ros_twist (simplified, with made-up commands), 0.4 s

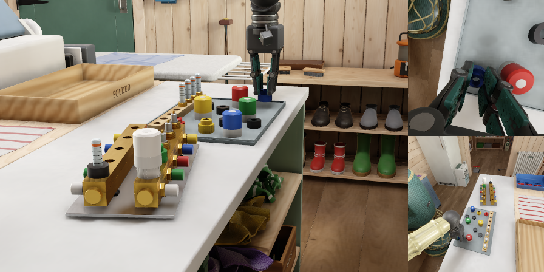R 546 -263 59, -1 0 -100, 98 -18 -1, 20. Camera 471 1144 350, 15 -95 -28, -99 -15 -2

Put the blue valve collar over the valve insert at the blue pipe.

twist: {linear: {x: 0.049, y: 0.137, z: 0.107}, angular: {x: 0.01, y: 0.00, z: 0.55}}
gripper: {position: 0.000}
